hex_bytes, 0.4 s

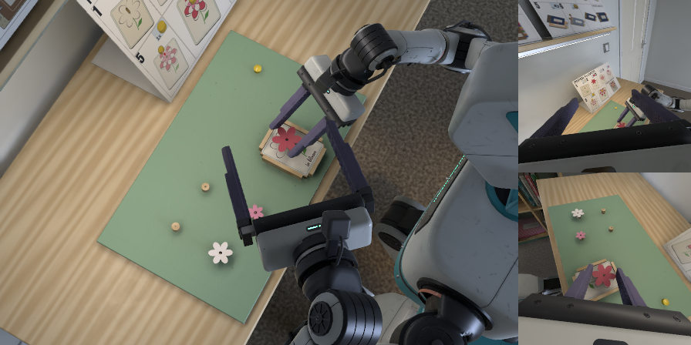R 70 1169 451, -52 79 -32, -52 0 85, 55. L 41 797 296, -23 38 90, 97 -2 26, 128. Camera 1235, 1 95 31, 100 -2 0

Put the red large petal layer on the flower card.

7E880A829800800800981800800800800800800000
